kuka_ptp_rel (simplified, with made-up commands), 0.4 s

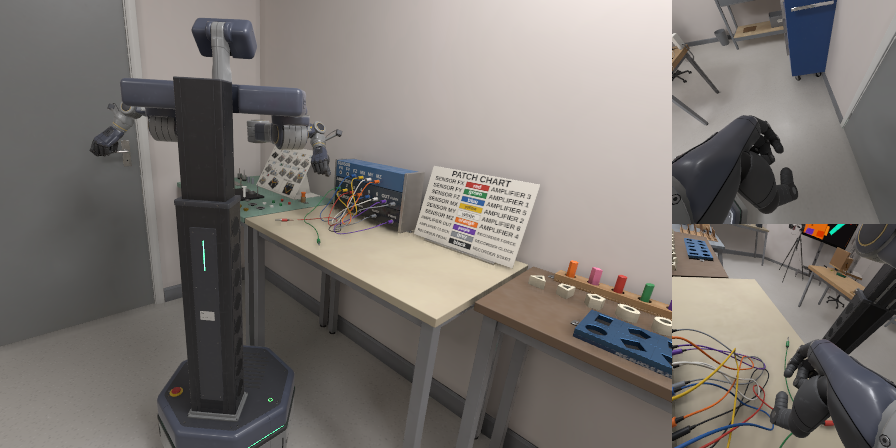R joints -31 87 88 73 -126 -109 141, 418 -328 211, -4 -34 -94, -100 7 2, 11, tips 17 28 106, 18 65 108, 6 44 74, -10 41 65, -21 40 58. L joints 4 104 97 85 57 55 -100, 351 636 248, 34 28 -90, 85 -49 17, 11, tips 17 -28 107, 17 -66 107, 6 -43 74, -10 -41 66, -22 -39 59. Torso joints 609. Base. Camera -1150 -421 496, 95 3 -30, 5 -100 6

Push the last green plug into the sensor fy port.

R: PTP_REL {A1 1.71, A2 0.69, A3 7.36, A4 13.71, A5 4.04, A6 0.53, A7 11.36}
R: GRIP(11.4)
R: SET_ring({ring_x 0.0, ring_y -1.0, ring_z 1.1})
R: SET_little({little_x 0.6, little_y -0.5, little_z 0.9})
